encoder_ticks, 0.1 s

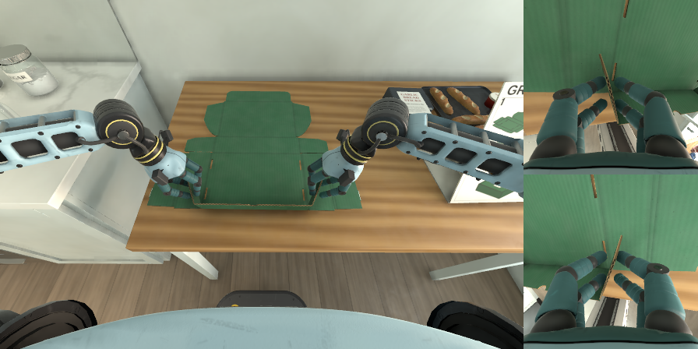R joints 74 61 -81 123 -91 75 -22, 394 -145 60, 0 29 -96, -13 -95 -29, 11, tips 19 -13 131, 19 14 131, -19 12 131, -19 -14 132. L joints 103 66 -113 124 -81 64 -29, 392 180 59, -1 -29 -96, 13 -95 29, 10, tips 18 12 131, 19 -14 131, -19 -13 131, -19 13 131. Torso joints 669. Base. Head 0 56. Camera 124 0 517, 56 0 -83, 0 -100 0
2890,2743,1123,3448,1012,2900,1796,11,19,-13,131,19,14,131,-19,12,131,-19,-14,132,3217,2802,762,3454,1122,2776,1715,10,18,12,131,19,-14,131,-19,-13,131,-19,13,131,669,0,0,2048,2049,2685

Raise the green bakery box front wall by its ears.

2916,2679,1102,3435,987,2924,1607,7,19,-13,131,19,11,130,-19,13,131,-19,-12,131,3211,2739,779,3445,1107,2786,1532,8,18,12,131,19,-12,131,-19,-13,131,-19,12,131,668,0,0,2048,2050,2685
